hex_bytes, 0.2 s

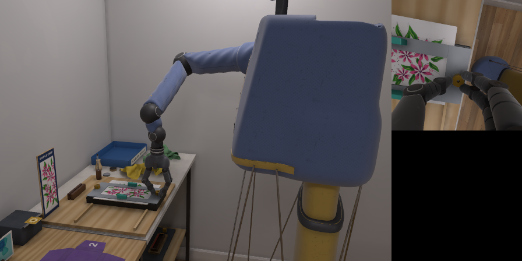R -159 698 1447, 0 100 0, 100 0 -9, 15, tips 0 -20 176, 15 19 178, -15 17 177. Base. Camera 778, 1 27 96, 100 -2 0

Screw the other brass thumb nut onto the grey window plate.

8157FA8048077FECA8FEF800800800800800800800800800800800800
